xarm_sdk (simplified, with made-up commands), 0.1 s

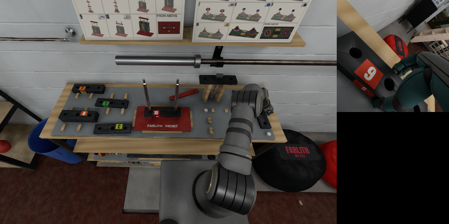R 494 -391 24, 0 0 -100, -1 -100 0, 49, tips 13 9 105, 17 69 105, 3 71 105. Base. Head 0 57. Camera 11 159 787, 54 0 -84, 0 -100 0
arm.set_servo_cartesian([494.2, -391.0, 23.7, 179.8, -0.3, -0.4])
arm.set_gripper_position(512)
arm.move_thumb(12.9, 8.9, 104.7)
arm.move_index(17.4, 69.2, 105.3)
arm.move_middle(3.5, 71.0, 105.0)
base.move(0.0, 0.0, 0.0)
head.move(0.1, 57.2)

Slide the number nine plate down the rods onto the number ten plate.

arm.set_servo_cartesian([494.5, -391.5, 28.1, 179.8, -0.3, -0.3])
arm.set_gripper_position(357)
arm.move_thumb(16.0, 50.6, 90.9)
arm.move_index(17.0, 41.1, 98.4)
arm.move_middle(3.7, 55.2, 102.0)
base.move(0.0, -0.1, 0.0)
